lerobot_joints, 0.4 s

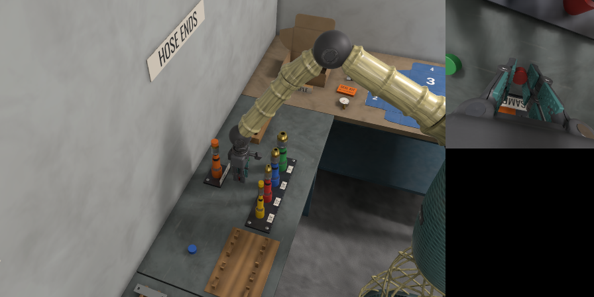R joints 120 9 5 89 -17 -32 17, 816 -262 48, 0 1 -100, 14 99 1, 22. Torso joints 713. Base. Camera 555 838 1388, 20 -66 -72, -97 -25 -4
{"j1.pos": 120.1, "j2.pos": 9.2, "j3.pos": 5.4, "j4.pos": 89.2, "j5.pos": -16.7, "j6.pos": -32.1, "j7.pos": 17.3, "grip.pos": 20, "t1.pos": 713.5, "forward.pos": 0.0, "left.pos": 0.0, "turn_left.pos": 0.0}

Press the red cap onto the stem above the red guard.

{"j1.pos": 129.4, "j2.pos": 9.1, "j3.pos": 5.7, "j4.pos": 94.9, "j5.pos": -16.7, "j6.pos": -36.2, "j7.pos": 18.6, "grip.pos": 0, "t1.pos": 713.2, "forward.pos": 0.0, "left.pos": 0.0, "turn_left.pos": 0.0}
